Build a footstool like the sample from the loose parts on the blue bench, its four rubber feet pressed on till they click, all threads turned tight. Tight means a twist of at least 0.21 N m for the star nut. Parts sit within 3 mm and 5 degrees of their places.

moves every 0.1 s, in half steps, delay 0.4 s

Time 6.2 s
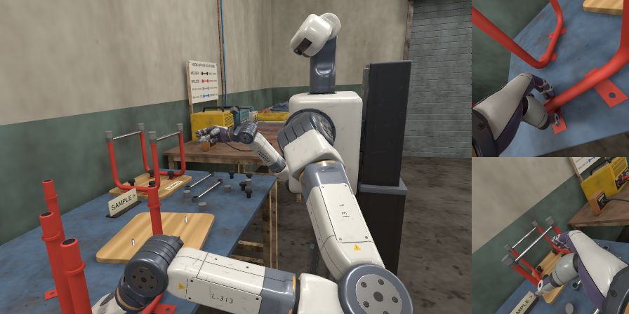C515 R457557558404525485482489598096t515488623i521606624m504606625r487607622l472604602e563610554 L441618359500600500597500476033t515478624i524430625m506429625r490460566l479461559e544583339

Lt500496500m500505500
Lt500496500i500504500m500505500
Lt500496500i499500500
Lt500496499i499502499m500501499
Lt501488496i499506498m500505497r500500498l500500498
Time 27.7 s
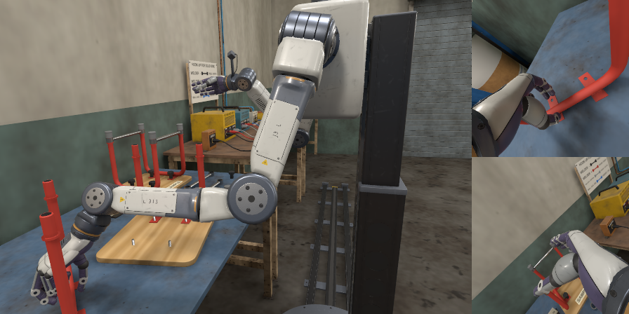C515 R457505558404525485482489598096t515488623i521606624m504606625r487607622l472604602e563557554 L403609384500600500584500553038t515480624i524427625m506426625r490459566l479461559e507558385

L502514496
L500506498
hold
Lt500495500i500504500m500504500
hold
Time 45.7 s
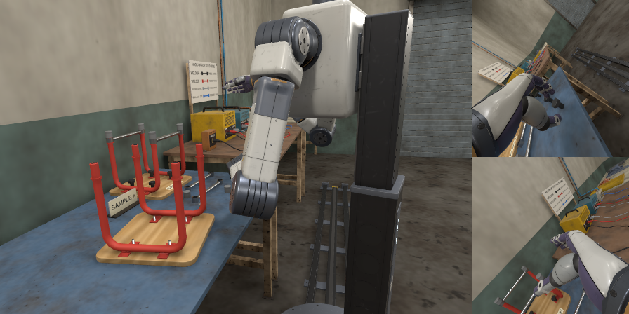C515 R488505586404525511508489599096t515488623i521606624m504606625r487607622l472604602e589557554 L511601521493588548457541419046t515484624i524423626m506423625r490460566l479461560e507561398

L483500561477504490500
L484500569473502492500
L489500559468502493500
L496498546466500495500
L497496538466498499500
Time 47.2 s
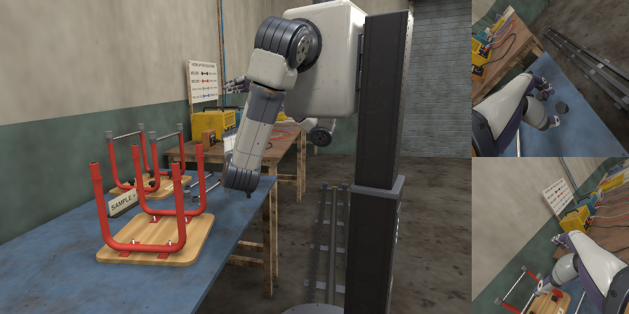C515 R488505586404525511508489599096t515488623i521606624m504606625r487607622l472604602e589557554 L508602540500600500459500409046t515484624i524423626m506423625r490460566l479461560e501561438

L498520502
L500532502
L500538502500500498500
L498538502
L498532502
L500522500
L502516500
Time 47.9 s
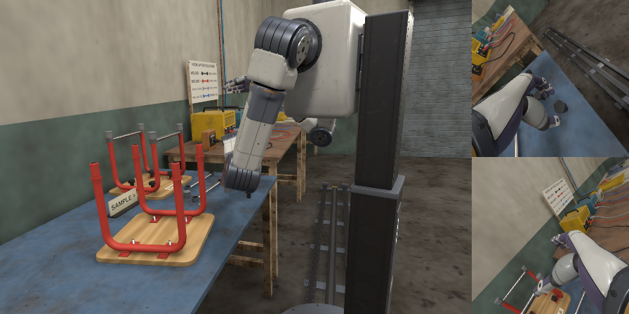C515 R488505586404525511508489599096t515488623i521606624m504606625r487607622l472604602e589557554 L508605540500600500459500409046t515484624i524423626m506423625r490460566l479461560e501562438

hold
hold
hold
Lt500494500i500505500m500505500
hold
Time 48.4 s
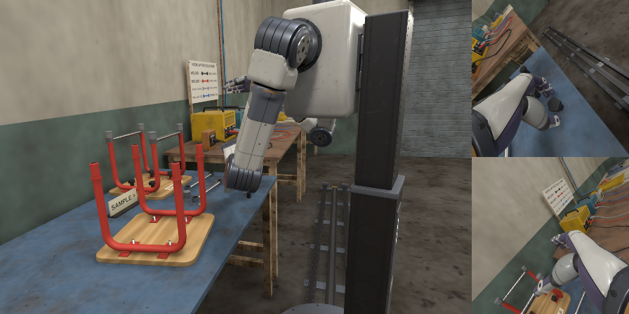C515 R488505586404525511508489599096t515488623i521606624m504606625r487607622l472604602e589557554 L508612541501600500459501409046t515484624i524423626m506423625r490460566l479461560e502562438

Li500505500m500505500
Lt500496500i500506500m500505500
Lt500497500i500506500m500505500
Lt500497500i500506500m500505500
Lt500496500i500506500m500505500
Lt500501500i500501500m500505500
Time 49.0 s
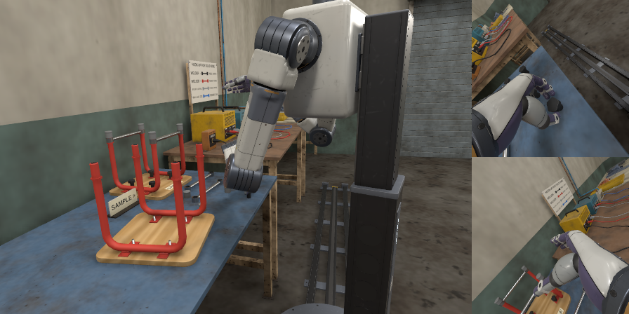C515 R488505586404525511508489599096t515488623i521606624m504606625r487607622l472604602e589557554 L508613541501600500459501409036t515478624i524427626m506427625r490460566l479461560e502562438

Lm500505500
Lt500499500i500502499m500501500
Lt501491499i500506499m500501499r500500499l500500499
Lt501486497i499507498m500503498r500500497l500500497
L500496500t501489498i499506499m500503499
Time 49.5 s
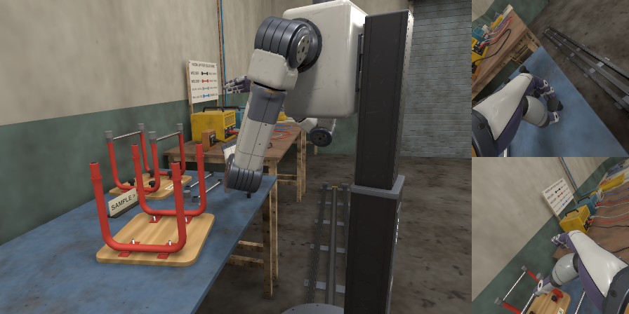C515 R488505586404525511508489599096t515488623i521606624m504606625r487607622l472604602e589557554 L508613541501600500459501409028t515477625i524434626m506435626r490460566l479461560e502562438

L500486500t501489497i499507498m500504498r500500497
L498470500r500500497l501499498
L498454500l501499498
L500450500t501488498r500500497l501499498
L500460500r500500497l500500498
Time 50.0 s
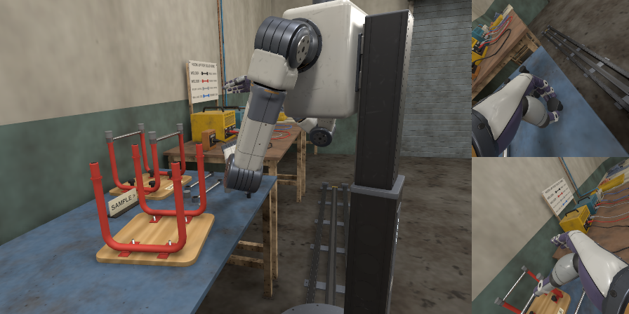C515 R488505586404525511508489599096t515488623i521606624m504606625r487607622l472604602e589557554 L508612541501600500459501409025t515475624i524434626m506435625r490460563l479461557e502562438

L500476500i498507498l500500498
Lt502487497i498508498r500499497l500500498
L500498500498500500500l500500498
Ll500499498
Lm500505499r500499499
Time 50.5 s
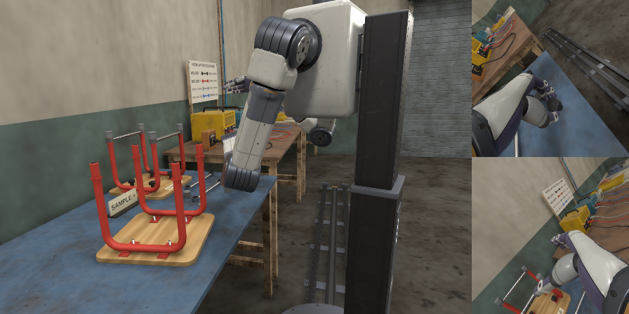C515 R488505586404525511508489599096t515488623i521606624m504606625r487607622l472604602e589557554 L508603540500600501459501409025t514475624i524435626m507436625r490460560l479460554e500561438

L500498500t502487497i499509498
L500486496502500500500t502486497r499499499
L499472486506500501500m499505498r499499499
L496460457512502503500e485504444
L492450427518502504500t503485496r500498499e468500405
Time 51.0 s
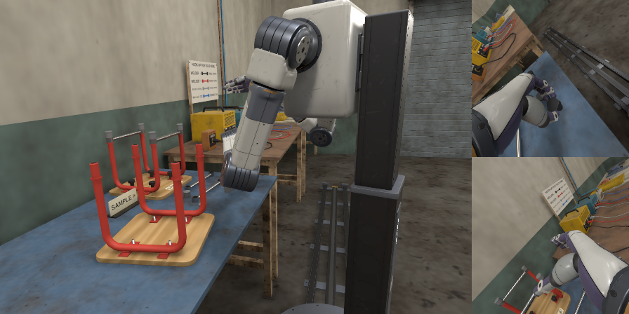C515 R488505586404525511508489599096t515488623i521606624m504606625r487607622l472604602e589557554 L508602540501600500459500409025t514475624i524434626m507436625r490459557l478459552e500561439

L491450401524504504500i498510497
L487456391526506502500
L484462384526506504500
L480464388526506504500
L474464387524508504500
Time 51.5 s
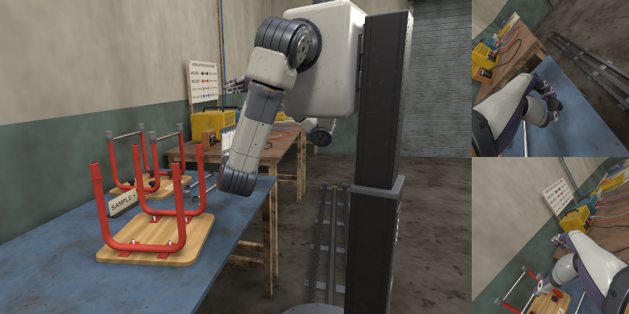C515 R488505587404525510508489599096t515488623i521606624m504606625r487607622l472604602e589557554 L507594533499600507458506409024t515475624i524435626m506436625r490458556l478459551e497561428

L466466387522508504500
L457466392516508503500e477414372
L451464397512508503500e474402387
L442460405506510503500e462390406
L431462412500510502500t501486496i499510497e454382424
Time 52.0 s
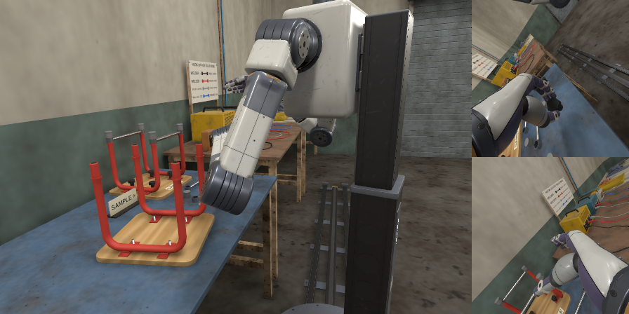C515 R488505586404525510508489599096t515488623i521606624m504606625r487607622l472604602e589557554 L502583506496595530453524415024t515475624i523434626m506436625r490457556l478459551e492554391

L421462421494510499500e458390446
L412466426488510499500
L408468432484508497500
L405474438480504496500
L403486439474500494500
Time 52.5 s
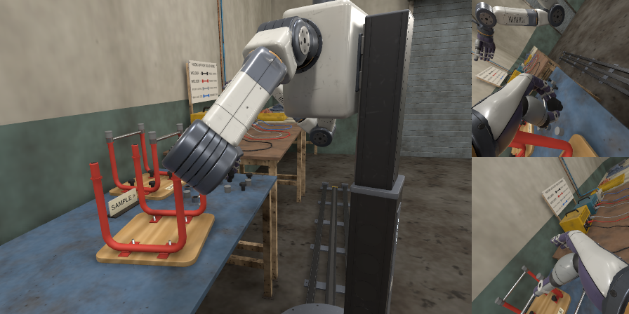C515 R488504586404525510508489599096t515488623i521606624m504606625r487607622l472604602e589557555 L489573480496592538445530422024t515475624i524435626m506436625r490457556l478459551e483528364

L403504437472494494500
L413528434472486496500
L423550433474480498500
L441570439476478498500
L453588446480476500500
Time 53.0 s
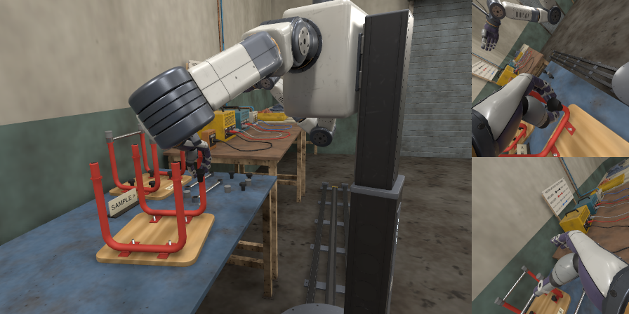C515 R488505586404525511508489599096t515488623i521606624m504606625r487607622l472604602e589557554 L466566463500597525442520421024t514475624i524435626m506436625r490457556l478459551e476510359

L469596461486480503500
L482594472492486503500
L493572485496492502500
L497548494
L500524500
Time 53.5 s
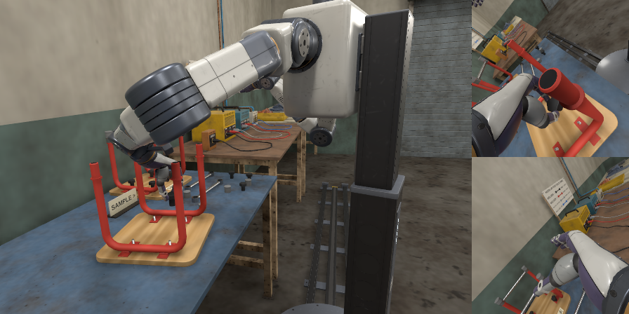C515 R488505586404525511508489599096t515488623i521606624m504606625r487607622l472604602e589557554 L447583445501600503458503409024t514475624i524435626m506436625r490457556l478459551e476511359

hold
hold
hold
Le490486499
Le480470500
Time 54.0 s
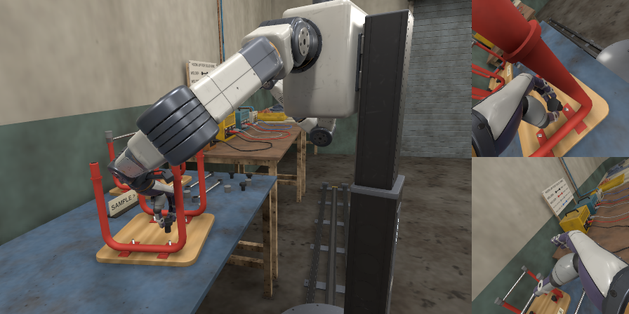C515 R488505586404525511508489599096t515488623i521606624m504606625r487607622l472604602e589557554 L445597442500600500463500407024t514475624i524435626m506436625r490457556l478459551e478517361

Le474462502
Le474462504
Le476464504
Le478464504
Le481474506
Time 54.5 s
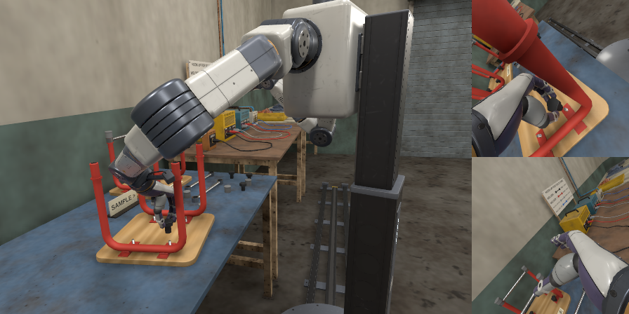C515 R488504586404525511508489599096t515488623i521606624m504606625r487607622l472604602e589557554 L446596442500600500463500407024t514475624i524435626m506436625r490457556l478459551e476515361

Le481472506
L500500500t503485497i498510497e483476507
Le485478507
Le485476507
Le485478509
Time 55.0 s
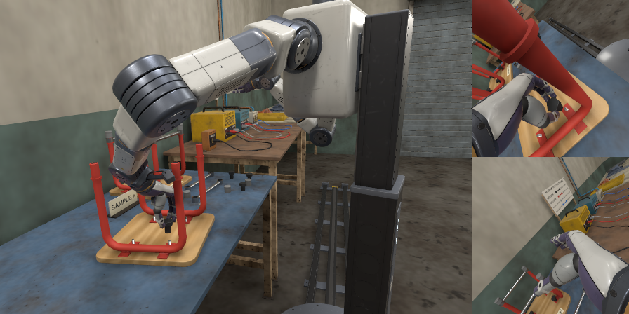C515 R488505586404525511508489599096t515488623i521606624m504606625r487607622l472604602e589557554 L446596442500600500463500407024t514475624i524435626m506436625r490457556l478459551e470506362

Le485480509
Le487478507
Le485480511
Lm501504499e487480509
Le487484511
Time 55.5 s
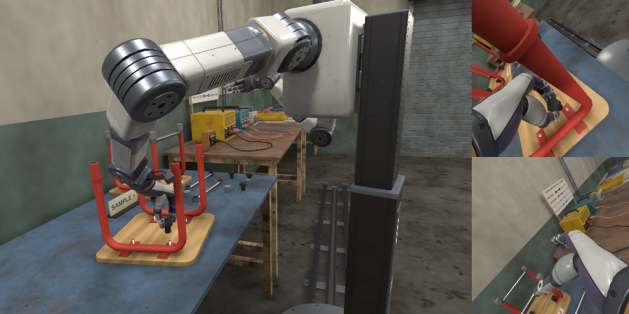C515 R488505586404525511508489599096t515488623i521606624m504606625r487607622l472604602e589557554 L446596442500600500463500407024t515475624i523435626m506436625r490457556l478459551e466500364

Le487480511
Le485476513
Le483478517
Le485478515
Le487478513
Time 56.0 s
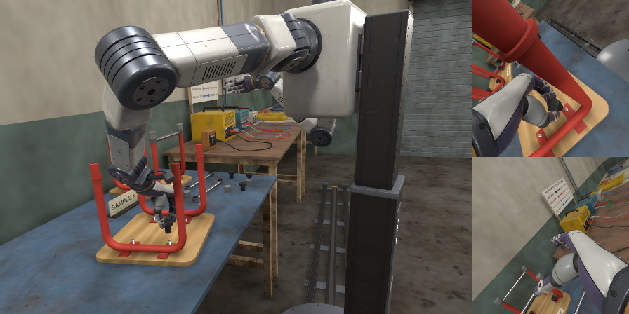C515 R488505586404525511508489599096t515488623i521606624m504606625r487607622l472604602e589557554 L446596442500600500463500407024t515475624i523435626m507436625r490457556l478459551e462495367

Le484476517
Le484478519
hold
hold
hold
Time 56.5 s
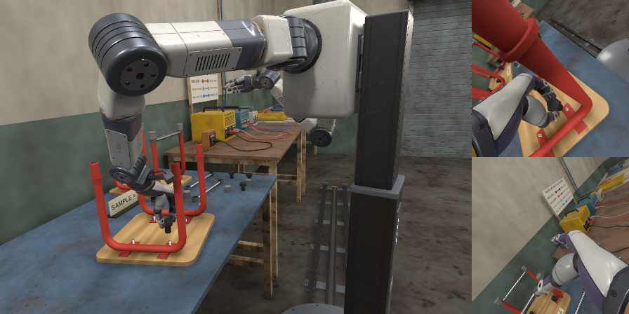C515 R488505586404525511508489599096t515488623i521606624m504606625r487607622l472604602e589557555 L445596442500600500463500407024t515475624i523435626m507436625r490457556l478459551e459490370

hold
L500508500
L500518500500498500500
L500528500
L498534500e499530506
L500530500e502528502
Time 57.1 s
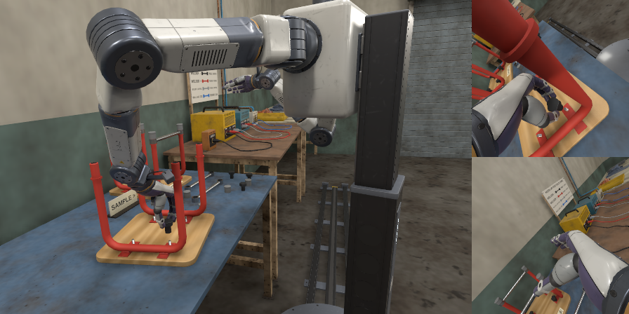C515 R488505586404525511508489599096t515488623i521606624m504606625r487607622l472604602e589557554 L445596442500600500463500407024t515475624i523435626m507436625r490457556l478459551e457487373

L500524498e502524502
L500516500e500516504
L500516500e502518502
L500512500e504516498
L500510498
